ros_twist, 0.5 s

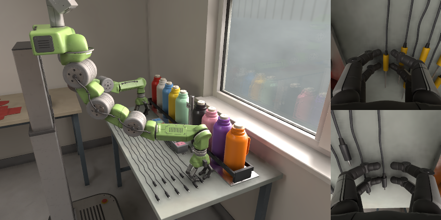R 539 -457 -3, 0 0 -100, 100 -1 0, 19, tips 18 -18 130, 18 17 130, -18 17 131, -18 -18 130. L 540 365 15, 0 0 -100, -100 2 0, 20, tips 18 18 146, 18 -18 146, -18 -18 146, -18 18 146. Base. Camera -20 -1279 791, 39 83 -39, 91 -42 -1

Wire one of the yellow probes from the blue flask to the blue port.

right_twist: {linear: {x: 0.000, y: 0.000, z: 0.000}, angular: {x: 0.00, y: 0.00, z: 0.00}}
right_gripper: {position: 0.006}
right_thumb: {thumb_x: 0.000, thumb_y: 0.014, thumb_z: 0.000}
right_index: {index_x: 0.000, index_y: -0.017, index_z: -0.001}
right_middle: {middle_x: 0.000, middle_y: -0.016, middle_z: -0.001}
right_ring: {ring_x: 0.000, ring_y: 0.015, ring_z: 0.000}
left_twist: {linear: {x: 0.000, y: 0.000, z: 0.000}, angular: {x: 0.00, y: 0.00, z: 0.00}}
left_gripper: {position: 0.008}
left_thumb: {thumb_x: 0.000, thumb_y: -0.017, thumb_z: -0.001}
left_index: {index_x: 0.000, index_y: 0.012, index_z: -0.002}
left_middle: {middle_x: 0.000, middle_y: 0.012, middle_z: 0.000}
left_ring: {ring_x: 0.000, ring_y: -0.014, ring_z: 0.000}
cmd_vel: {linear: {x: 0.000, y: 0.000}, angular: {z: 0.000}}
